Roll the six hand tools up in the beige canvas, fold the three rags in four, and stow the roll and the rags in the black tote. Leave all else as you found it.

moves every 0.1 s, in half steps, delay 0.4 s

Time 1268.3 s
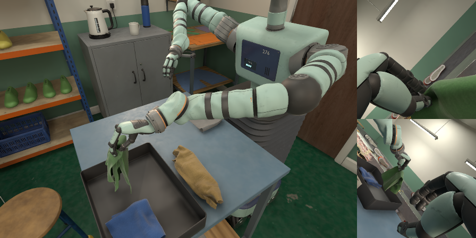C537 R485592449480581445473441424030t513518604i517561605m503561605e505537557 L454594338446577467566564540000t514472604i518460605m503460605e565558350

L486526489500500504500
L489520491
L494514494499498502500
L499504497
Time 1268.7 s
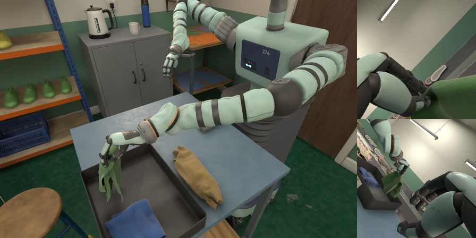C537 R485591449480581445473441424030t513518604i517561605m503561605e505537557 L448600335445576465565565539000t514472604i518460605m503460605e560563355

L503498499
hold
hold
hold
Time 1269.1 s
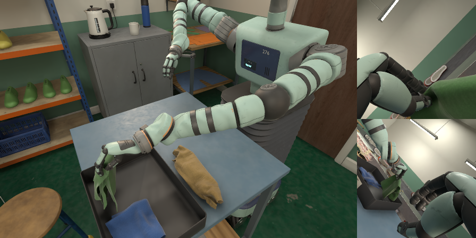C537 R485592449480581445473441424030t513518604i517561605m503561605e505537557 L445605333443575465563567539000t514472604i518460605m503460605e557568359

hold
hold
hold
hold
